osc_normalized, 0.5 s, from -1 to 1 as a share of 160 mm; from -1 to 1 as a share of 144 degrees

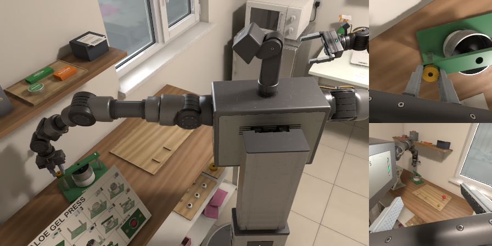R 374 -234 556, -4 99 -15, 92 10 38, 110. L 100 889 144, 0 0 -100, 28 -96 0, 29. Base. Camera -723 218 1156, 74 6 -66, 2 -100 -7

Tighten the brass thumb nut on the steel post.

[0.000, 0.000, 0.000, 0.000, 0.000, 0.000, -1.00, 0.000, 0.000, 0.000, 0.000, -0.001, -0.250, 0.62, 0.000, 0.000, 0.000]
